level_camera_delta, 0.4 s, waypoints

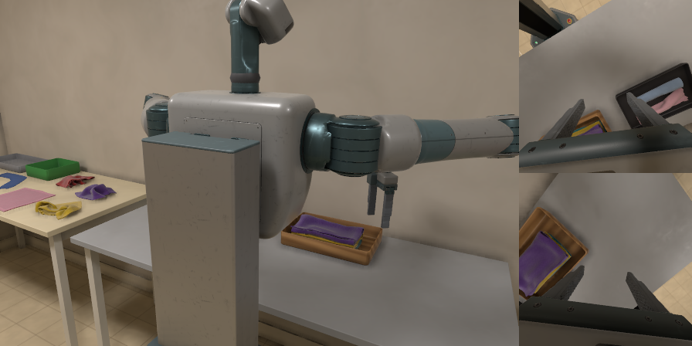R 404 499 1171, 0 100 0, 13 0 -99, 100. L -39 498 1383, 0 100 0, -67 0 74, 100. Base. Camera 1532, 0 28 96, 100 -1 0

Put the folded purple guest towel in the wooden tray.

done
